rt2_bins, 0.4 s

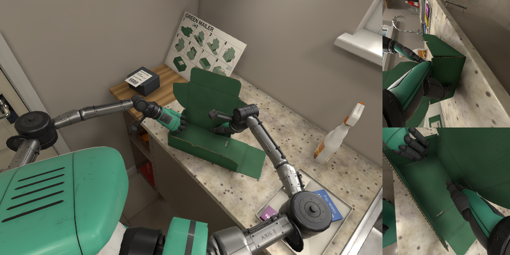R 508 -272 967, -41 4 -91, 89 21 -40, 29, tips 56 104 74, 26 144 96, 6 151 105, -17 142 100, -40 123 85. L 599 -78 944, 59 -26 -76, 45 89 5, 3, tips 17 -37 124, 23 -56 126, 4 -54 124, -12 -51 122, -27 -52 109. Base. Camera -49 -207 1708, 65 7 -76, 17 -98 5

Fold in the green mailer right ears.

0 101 108 136 115 123 178 174 128 128 128 128 128 128 127 129 127 128 129 127 128 128 128 128 128 128 128 128 128 255 128 128 128 128 128 128 128 128 128 128 128 128 128 128 128 128 128 128
